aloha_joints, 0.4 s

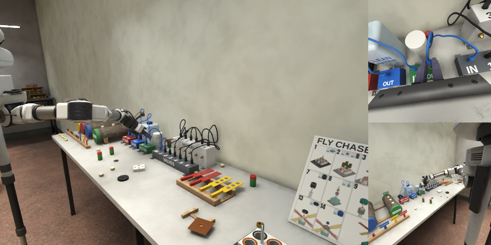R joints 40 93 -104 103 45 -48 68, 885 133 105, 70 21 -68, 30 -96 0, 13. Torso joints 617. Base. Camera 597 -1282 504, 34 91 -22, 93 -36 -4
[0.705, 1.626, -1.819, 1.800, 0.793, -0.838, 1.182, 0.12, 0.617, 0.000, 0.000, 0.000]

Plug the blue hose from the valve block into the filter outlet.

[0.698, 1.615, -1.824, 1.785, 0.785, -0.834, 1.178, 0.00, 0.617, 0.000, 0.000, 0.000]
